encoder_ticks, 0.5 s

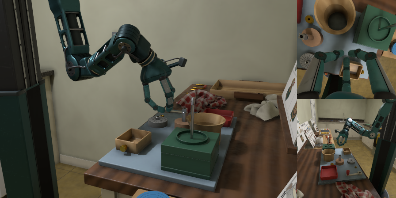R joints 41 10 111 46 -100 96, 446 -194 138, 31 -14 -94, -59 -80 -7, 13, tips 0 -16 150, 12 7 149, -12 7 149. Torso joints 825. Base. Camera 411 -966 380, -3 96 -27, 100 2 -2
2511,2156,3306,2572,915,3139,13,0,-16,150,12,7,149,-12,7,149,825,0,0,2048

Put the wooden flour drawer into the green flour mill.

2601,2000,3407,2604,1116,3159,26,0,-22,153,19,11,153,-19,11,153,825,0,0,2048
